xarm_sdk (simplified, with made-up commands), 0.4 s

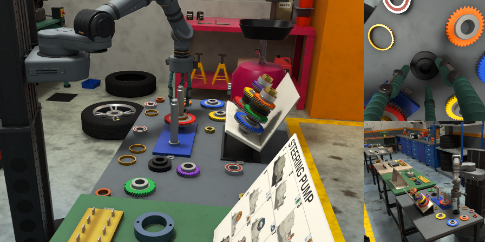R 526 154 20, 0 0 -100, 35 94 0, 63. Base. Camera 216 -1430 583, 18 91 -38, 98 -19 2
arm.set_servo_cartesian([526.1, 154.5, 19.8, -179.7, -0.2, 159.7])
arm.set_gripper_position(420)
base.move(0.0, 0.0, 0.0)

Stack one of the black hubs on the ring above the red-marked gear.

arm.set_servo_cartesian([526.7, 155.9, 20.1, -180.0, -0.1, 159.8])
base.move(0.0, -0.2, 0.0)
